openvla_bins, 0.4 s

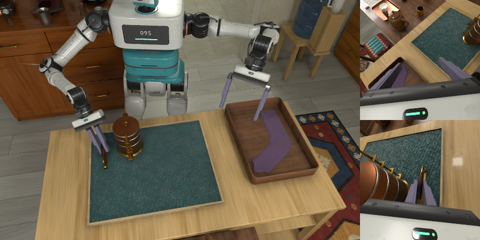R -330 128 1240, 37 89 26, -93 34 15, 17. L 227 -35 1107, -27 92 29, -89 -36 30, 128. Base. Camera 1086, 0 -64 -77

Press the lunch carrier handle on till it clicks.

128 118 116 128 128 128 0 128 128 128 128 128 128 255 128 128 128
